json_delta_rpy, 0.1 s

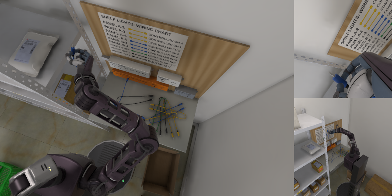R 487 41 1511, 32 94 9, 84 -24 -48, 3, tips 15 27 90, 15 47 91, 6 37 54, -8 35 48, -18 35 44. Base. Camera 250 -314 1977, 31 10 -94, 31 -95 1

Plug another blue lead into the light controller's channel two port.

{"arm": {"grip": 0.00}}
